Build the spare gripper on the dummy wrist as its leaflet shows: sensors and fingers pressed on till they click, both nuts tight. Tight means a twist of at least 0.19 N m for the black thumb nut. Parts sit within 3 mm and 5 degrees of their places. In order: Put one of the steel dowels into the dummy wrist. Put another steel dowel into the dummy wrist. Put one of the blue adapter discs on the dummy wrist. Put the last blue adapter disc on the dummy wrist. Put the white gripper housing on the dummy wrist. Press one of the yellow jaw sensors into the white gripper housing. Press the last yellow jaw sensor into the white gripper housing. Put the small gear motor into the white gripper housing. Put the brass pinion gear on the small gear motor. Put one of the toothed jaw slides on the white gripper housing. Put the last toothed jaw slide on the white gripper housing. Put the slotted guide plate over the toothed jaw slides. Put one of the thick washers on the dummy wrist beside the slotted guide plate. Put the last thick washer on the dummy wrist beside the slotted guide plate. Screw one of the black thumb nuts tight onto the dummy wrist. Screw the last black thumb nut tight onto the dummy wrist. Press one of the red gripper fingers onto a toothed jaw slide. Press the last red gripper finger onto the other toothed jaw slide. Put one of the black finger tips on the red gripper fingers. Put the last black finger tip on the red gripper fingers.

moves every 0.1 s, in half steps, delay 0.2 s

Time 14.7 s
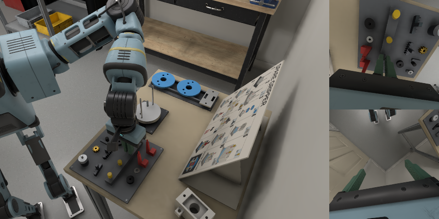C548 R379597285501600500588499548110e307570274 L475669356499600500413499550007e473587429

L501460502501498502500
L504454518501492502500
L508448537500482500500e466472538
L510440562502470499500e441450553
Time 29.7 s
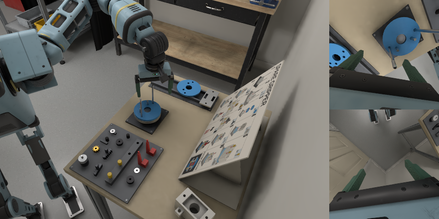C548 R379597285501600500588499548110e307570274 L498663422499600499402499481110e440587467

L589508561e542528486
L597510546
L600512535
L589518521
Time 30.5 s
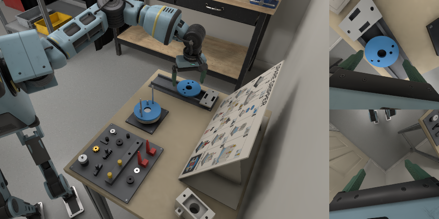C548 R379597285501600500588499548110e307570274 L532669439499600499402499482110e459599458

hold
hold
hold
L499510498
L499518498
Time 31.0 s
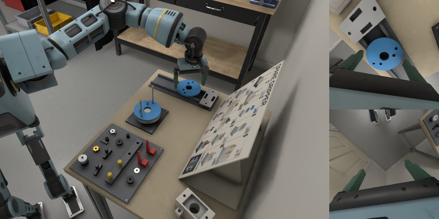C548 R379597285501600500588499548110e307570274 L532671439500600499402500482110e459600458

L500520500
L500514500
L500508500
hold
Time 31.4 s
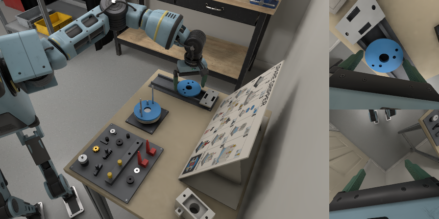C548 R379597285501600500588499548110e307570274 L532674439500600499402500482110e460600457

hold
hold
L500500500502500499483
hold
L500500500500500500500
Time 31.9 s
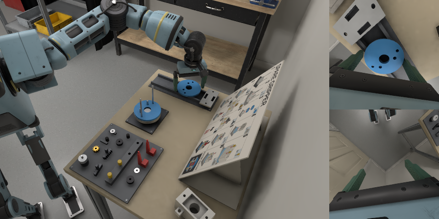C548 R379597285501600500588499548110e307570274 L532674439500600499402500482104e460600457

hold
hold
hold
L500482500
L499462498e493494504
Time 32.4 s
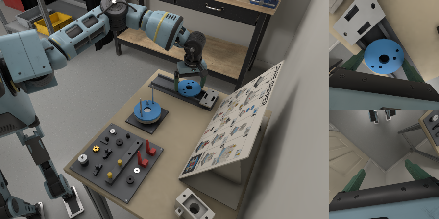C548 R379597285501600500588499548110e307570274 L532674439500600499402500482103e460600457

L494436496e488488508
L486416488e482476508
L469404475e474464511
L450404457e466462513
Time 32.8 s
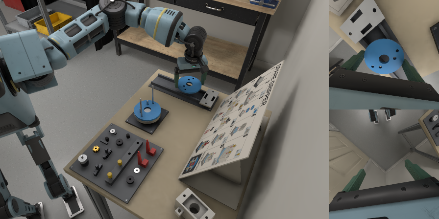C548 R379597285501600500588499548110e307570274 L532664438501600499402501482103e457597459

L433418442e461462515
L421438431e461466515
L413458425e463470514
L407474421e468476511
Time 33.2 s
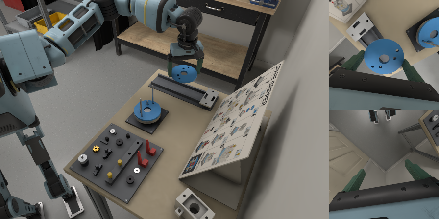C548 R379597285501600500588499548110e307570274 L520646428501600500402501482103e449589462

L406482419e475480506
L408484418e482482502
L418494430e491486499
L436506445e497492497
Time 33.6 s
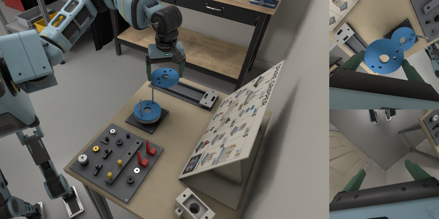C548 R379597285501600500588499548110e307570274 L500640411500600500402500482103e443584463

L464516468e501500497
L487520487
L497514497
hold
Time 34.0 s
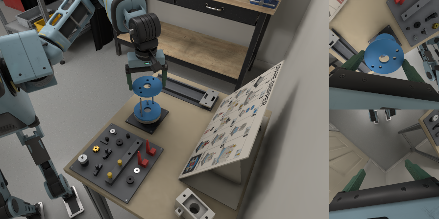C548 R379597284501600500588499548110e307570274 L489642402500600499402500482103e443583463

hold
L500500500
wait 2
L500502500502500499500
L501504502
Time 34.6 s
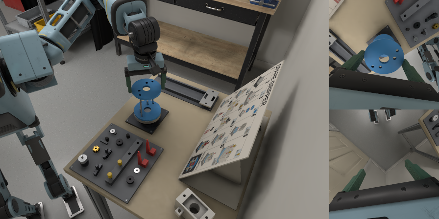C548 R379597285501600500588499548110e307570274 L489643401499600499402499482103e443584463

L500510500
L500518500
L500528500
L500532500
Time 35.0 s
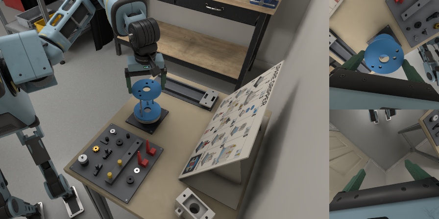C548 R379597285501600500588499548110e307570274 L489644402500600500402500482103e443584463

L500528500
L500518500
L500508500
L500502500
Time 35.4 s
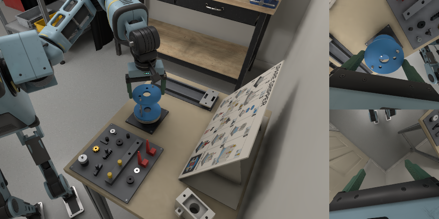C548 R379597285501600500588499548110e307570274 L489651402499600500402499482103e444585463

hold
hold
L500510500
L500524500500502500500
L500538500
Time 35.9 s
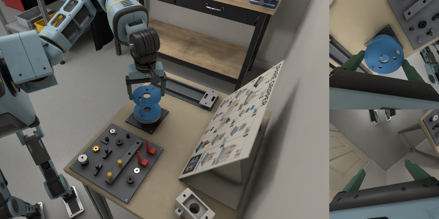C548 R379597285501600500588499548110e307570274 L489651402500600500402499482103e444585463

L500544500
L500544500
L500538500
L500526500
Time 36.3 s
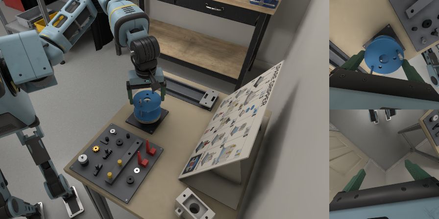C548 R379597285501600500588499548110e307570274 L489660402499600500402499482103e446586462

L500516500
hold
L500502500
hold
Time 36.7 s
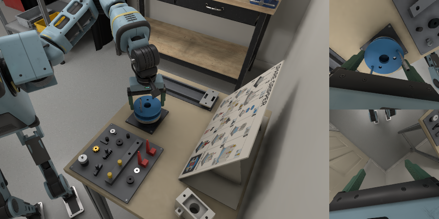C548 R379597285501600500588499548110e307570274 L488665402499600500402499482103e447587462

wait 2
L498510501
L498520501
L500520500500498500500
L500514500
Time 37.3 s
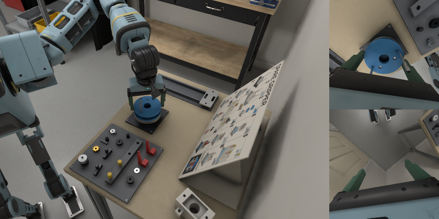C548 R379597285501600500588499548110e307570274 L488666402499600500402499482103e448587462

L500508500
hold
hold
L500504500500500500510
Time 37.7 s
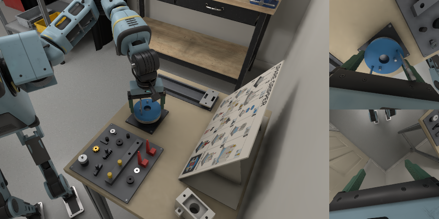C548 R379597285501600500588499548110e307570274 L488669402499600500402499481103e448587462

hold
hold
hold
L499482498e496504506
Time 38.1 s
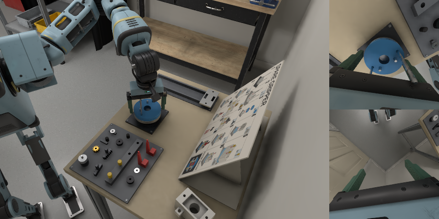C548 R379597285501600500588499548110e307570274 L488669402499600500402499481110e449587461

L501466491500502500500
L503460463500510500500
L502464430500520500500
L506468401500528500500
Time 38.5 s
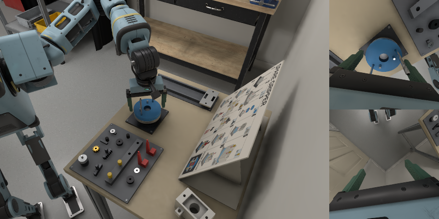C548 R379597285501600500588499548110e307570274 L489663399499600500401499485110e449588461

L511470387500532500500
L516474388500532500500e593576430
L518476395500530500500e588598423
L522478407498528501500e579618413
